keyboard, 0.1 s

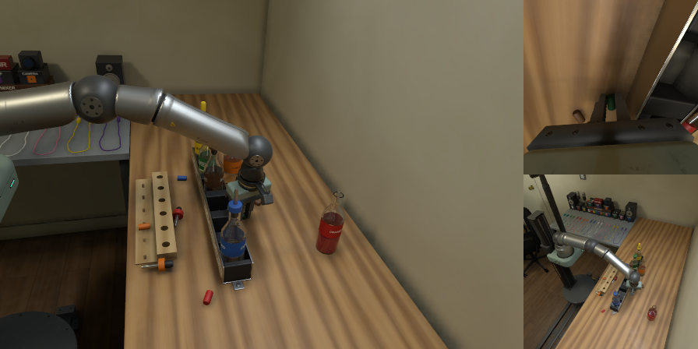R 4 640 800, -9 99 15, -84 0 -55, 15. Base. Camera 655, 5 53 85, 100 -9 0

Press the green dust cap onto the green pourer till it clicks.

> d1 r6 s2 l1 x15
